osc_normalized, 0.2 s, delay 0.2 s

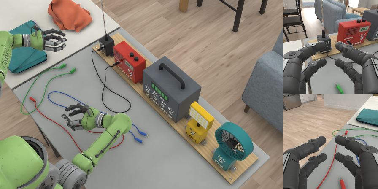R 363 84 149, -38 88 -28, 92 40 1, 15, tips 18 -15 146, 18 16 147, -18 15 147, -18 -16 147. L 603 396 201, 83 -48 -28, -50 -87 0, 15, tips 18 16 147, 18 -16 147, -18 -16 146, -18 16 147. Base. Camera 49 -624 1331, 42 38 -82, 67 -74 0

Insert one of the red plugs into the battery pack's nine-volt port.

[-0.001, 0.000, 0.000, 0.000, 0.000, 0.000, 0.76, 0.000, 0.000, 0.000, 0.000, 0.000, 0.000, 0.000, 0.000, 0.000, 0.000, 0.000, 0.000, -0.001, 0.000, 0.001, 0.000, 0.000, 0.000, 0.76, 0.000, 0.000, 0.000, 0.000, 0.000, 0.000, 0.000, 0.000, 0.000, 0.000, 0.000, 0.000, 0.139, -0.177, 0.093]
